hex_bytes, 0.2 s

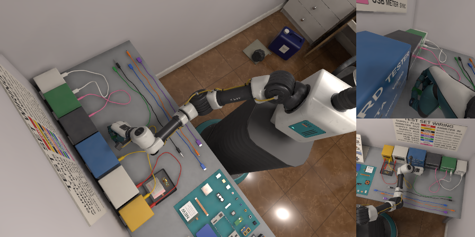R -113 1080 229, -34 91 -25, -59 0 81, 3, tips 18 34 107, 18 58 108, 6 45 62, -10 43 55, -22 42 51. Base. Camera 1118, 18 94 30, 98 -18 0

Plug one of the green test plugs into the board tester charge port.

7AE80C7DD800800800FFF800800800800800800800800800800800800800800800800800800
